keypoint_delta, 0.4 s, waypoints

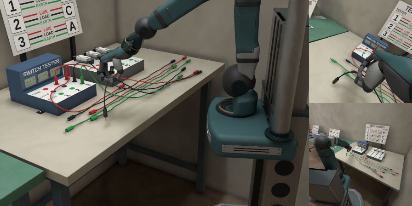R -165 531 1288, -14 96 -25, -87 0 49, 0, tips 18 38 107, 20 50 108, 6 45 62. Base. Camera 667, 0 43 90, 100 1 0

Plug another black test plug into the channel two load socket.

R495499488507500499498500502t501509495i502491494m500500500 B500500500
